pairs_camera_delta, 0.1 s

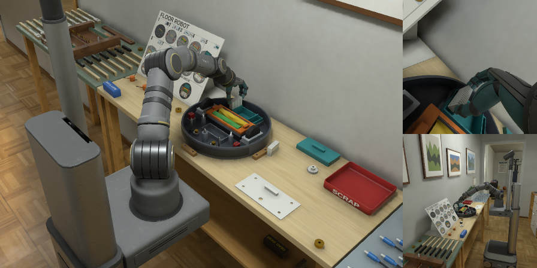R 133 -138 1608, 8 77 63, 75 -47 47, 47, tips 13 7 105, 17 67 105, 4 67 105. Base. Camera 922, 1 -81 -59

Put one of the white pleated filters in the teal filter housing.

position x=-1 y=+4 z=+3 grip=-14 thumb thumb_x=+1 thumb_y=+12 thumb_z=+0 index index_x=+0 index_y=-6 index_z=-1 middle middle_x=+0 middle_y=-5 middle_z=-1
